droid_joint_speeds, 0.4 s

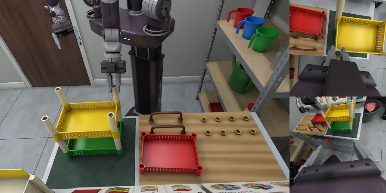R joints 53 16 39 128 69 53 3, 278 -206 325, 41 70 -58, 82 -56 -9, 94. L joints -15 17 35 123 50 -26 -7, 398 172 275, 44 23 -87, 47 -88 1, 23. Torso joints 892. Base. Camera 813 590 803, -59 -38 -71, -52 86 -3

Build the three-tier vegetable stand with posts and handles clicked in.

[0.02, -0.01, 0.00, 0.01, -0.02, 0.00, -0.01, 0.00, -0.01, -0.06, -0.08, 0.08, 0.08, 0.03, -0.08, 0.53, -0.001, 0.000, 0.000, 0.000]
